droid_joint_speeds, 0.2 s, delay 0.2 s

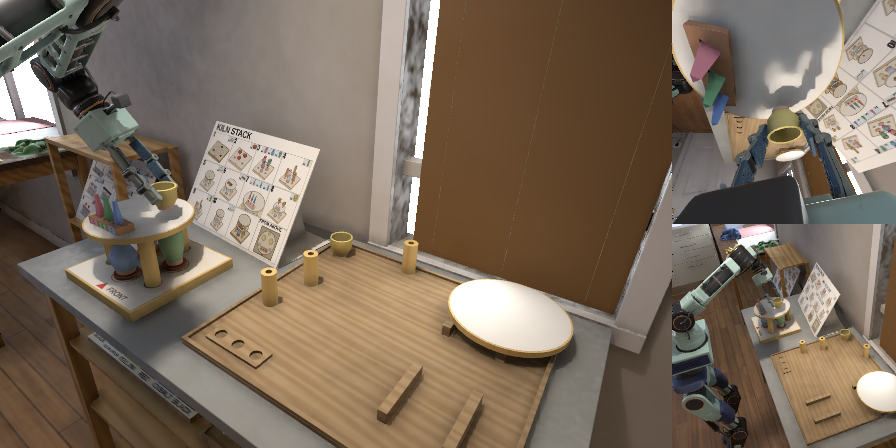R joints -7 61 60 90 -79 93 -33, 507 240 215, 28 -50 -82, 88 48 1, 54. Torso joints 426. Base. Camera 52 -542 539, 73 52 -44, 59 -81 2

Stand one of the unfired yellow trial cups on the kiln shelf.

[-0.02, 0.03, -0.03, 0.00, -0.02, -0.03, 0.02, 0.73, 0.000, 0.000, 0.000, 0.00]
